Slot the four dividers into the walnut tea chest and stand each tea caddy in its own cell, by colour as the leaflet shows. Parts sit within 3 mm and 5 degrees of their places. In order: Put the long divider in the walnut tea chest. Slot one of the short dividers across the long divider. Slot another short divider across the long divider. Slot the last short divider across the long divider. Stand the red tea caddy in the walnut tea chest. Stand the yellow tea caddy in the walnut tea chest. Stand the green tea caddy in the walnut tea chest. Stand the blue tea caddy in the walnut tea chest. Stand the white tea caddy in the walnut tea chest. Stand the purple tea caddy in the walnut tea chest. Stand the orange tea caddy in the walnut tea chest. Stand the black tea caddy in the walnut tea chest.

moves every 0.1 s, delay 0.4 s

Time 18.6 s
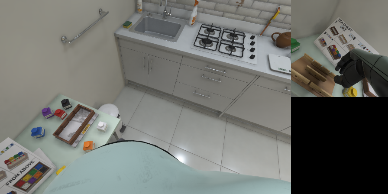C555 R381687233494600503407493535015t520539649i531573650m508573650r487549579e490667243 E480555

R505500486 B514500500
R504500487 B513500500
R504500489 B512500500
R504500490 B512500500
R504500490 B511500500
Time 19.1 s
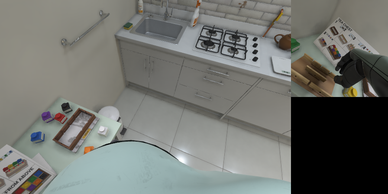C555 R383687226494600503407493535015t520539649i531573650m508573650r487549579e491667242 E480555

R503500491 B510500500
R503500491 B509500500
R503500491 B508500500
R503500493 B507500500
R502500494 B507500500
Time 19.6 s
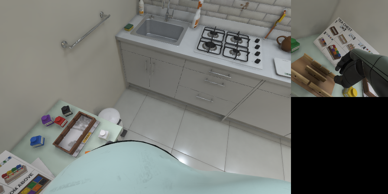C555 R385687220494600503407493535015t520539649i531573650m508573650r487549579e492667242 E480555

R502500495 B506500500
R502500496 B505500500
R501499497 B504500500
R501499497
hold
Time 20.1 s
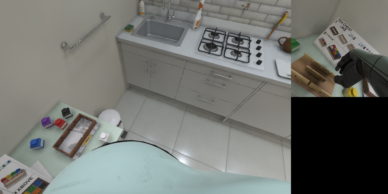C555 R387687216494600503407494535015t520539649i531573650m508573650r487549579e491667242 E480555

hold
hold
hold
E502500
E514500
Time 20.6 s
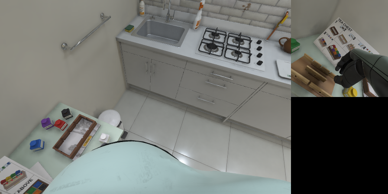C555 R387687214494600503407494535015t520539649i531573650m508573650r487549579e491667242 E480555

E539501
E570502
E601502
E626503
E645503
E654503
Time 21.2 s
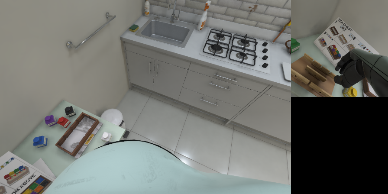C556 R386687225494600503410494544015t520539649i531573650m508573650r487549579e492667243 E485555

E654503
E644503
E625503
E598502
E565501
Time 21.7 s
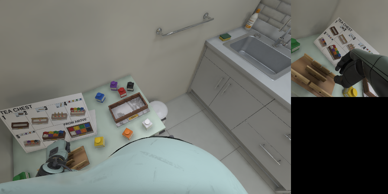C556 R404687294497600506454494588015t520539649i531573650m508573650r487549579e500667245 E522556

hold
hold
hold
hold
hold
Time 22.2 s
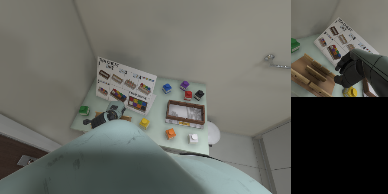C557 R461687340501600506516494598015t520539649i531573650m508573650r487549579e508666243 E559557

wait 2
R504506506
R508513512
R513521519500501500500
R515527524
R513526521500501500500
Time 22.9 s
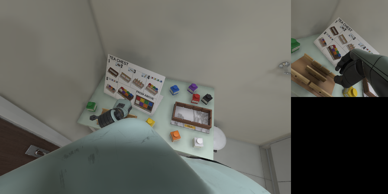C557 R466686342502600506521494598015t520539649i531573650m508573650r487549579e508666243 E562557

R510522514
R505514506
R501506501
hold
hold
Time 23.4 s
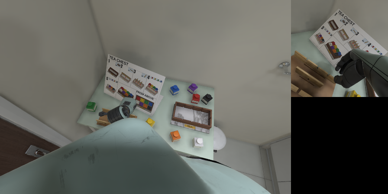C557 R472698352502600505522495597015t520539649i531573650m508573650r487549579e508666245 E562557

hold
R499507500
R499514499
R499518499
R499518499501500501500
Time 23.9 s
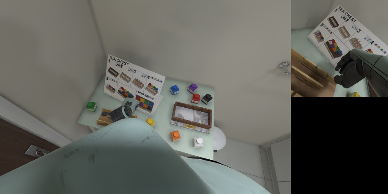C557 R474702353502600506523494597015t520539649i531573650m508573650r487549579e508666245 E562557

R499518499
R500515500t500502500i500499500m500498500
R500509500t500505500i500496500m500495500
R501504500i500496500m500495500
Rt500505500i500495500m500494500
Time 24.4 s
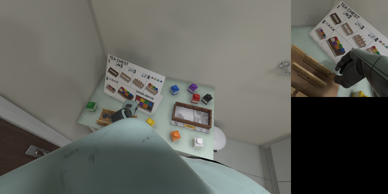C557 R473710353501600506522494597015t520539649i531573650m508573650r487549579e509666243 E562557

Rt500504500i500495500m500495500
Rt500505500i500495500m500495500
Rt500499500i500495500m500500499
Rt500505498i500499499m500497498
Rt500509497i499498499m500496498r500500498
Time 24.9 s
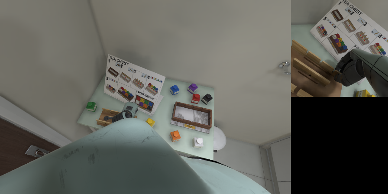C557 R473713353501600506523494597005t520544649i531569650m508567650r487549579e509666243 E562557

R500499500t501513496i499497498m500495498r500500496
R501489500
R504479500i499495498m499494497r500500497
R513473499r500500497
R523472499r500500497
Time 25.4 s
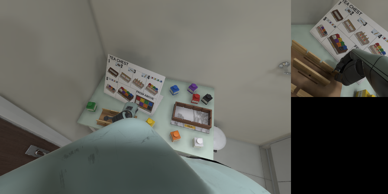C557 R473713353501600506523494597001t520545649i531566650m508565650r487549579e509666243 E562557

R525478499r500500497
R522487499500501500500m500495498r500501497
R513494499
Rr500501497
hold
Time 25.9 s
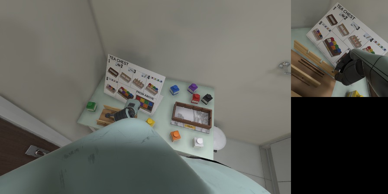C557 R479702353501600507523493597000t520546649i531566650m508565650r487549573e510666242 E562557

Rr499501498
R502500500
R511499500
R522498499
R535496498
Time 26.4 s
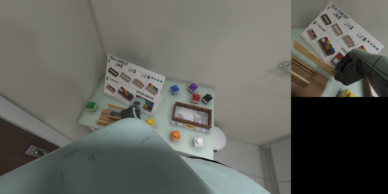C557 R485699353501600507523493597001t520546649i531566650m508565650r487550568e510666240 E562557

R547494498500500501500
R553494498
R554494498500501500500
R553494498
R553494498501501500500
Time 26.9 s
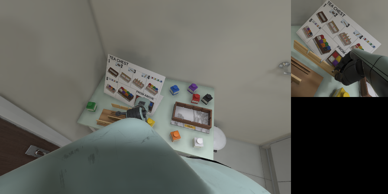C557 R494698352501600507523493597000t520546649i531566650m508565650r486551568e511666238 E562557

R553494498
R554494498
R554494498500501500500
R553494498
R553494498
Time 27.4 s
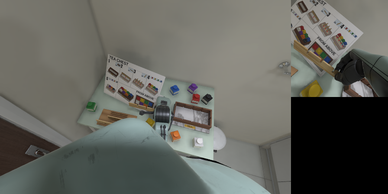C557 R523695351499600507524494597000t520546649i531566650m508565650r486551568e511666236 E562557

R553494498
R554494498500501500500
R554495498
R554497498
R554500499500501500500
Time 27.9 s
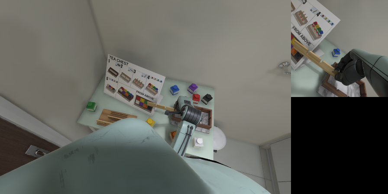C557 R552692351498600507525493597000t520546649i531566650m508565650r486551568e514666244 E562557

R552506498
R547513498
R532520498
R516522499
R504515500
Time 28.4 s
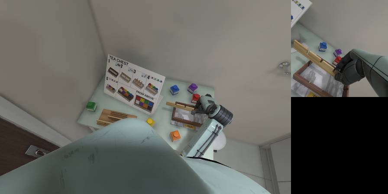C557 R582690350497600508526493596000t520546649i531566650m508565650r486551568e526664255 E562557

R500506500
R499502500
hold
hold
hold
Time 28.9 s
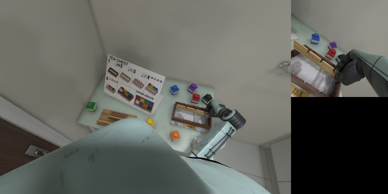C557 R597699349497600507526494596000t520546649i531566650m508565650r486551568e533662259 E562557

hold
R499500500500498502500
R500502500500496503500
R501503500
R500504500
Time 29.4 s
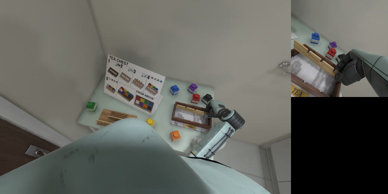C557 R597699349497600508526493596000t520546649i531566650m508565650r486551568e533662258 E562557

R499506500500500501500
R499507500
R501505500
R502503499500500499500
R501502500500500497500
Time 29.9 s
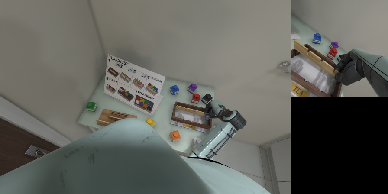C557 R597701349494600507523494597000t520546649i531566650m508565650r486551568e534662259 E562557

R499503500499500496500
R499504500499500497500
R500507500
R500510500
R500512500
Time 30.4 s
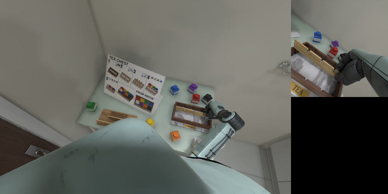C557 R597704349496600507523494597000t520546649i531566650m508565650r486551568e534662259 E562557

R500513500
R500513500
R500510500
R500506500t502511497i499494498m499496499r500501500
hold
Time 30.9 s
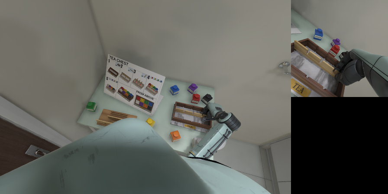C557 R597709349498600506522494597000t520546649i531566650m508565650r486551568e533662258 E562557

R500501500
hold
hold
R500502500t501506498i499497499m500498499
Rt500501500i500501500m501500500
